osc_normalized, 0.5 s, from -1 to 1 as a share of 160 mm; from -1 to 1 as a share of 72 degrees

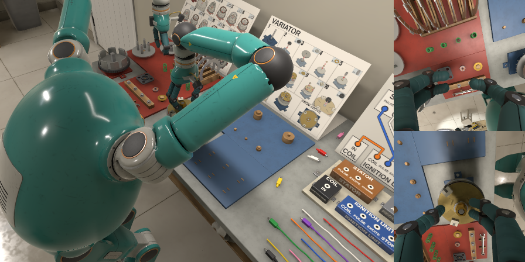R 339 -9 990, 0 0 -100, -100 5 0, 42, tips 0 -35 146, 12 25 147, -12 24 147. L 418 244 1030, 0 0 -100, -31 -95 0, 32, tips 0 25 130, 12 -24 131, -12 -24 131. Base. Camera -118 -645 1644, 44 55 -71, 80 -60 4

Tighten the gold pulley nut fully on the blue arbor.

[0.001, 0.000, -0.013, 0.000, 0.000, 0.000, 0.59, 0.000, 0.047, -0.012, 0.000, -0.035, -0.009, 0.000, -0.027, -0.009, 0.000, 0.000, 0.000, 0.000, 0.000, 0.000, 0.50, 0.000, 0.000, 0.000, 0.000, 0.000, 0.000, 0.000, 0.000, 0.000, 0.000, 0.000, 0.000]
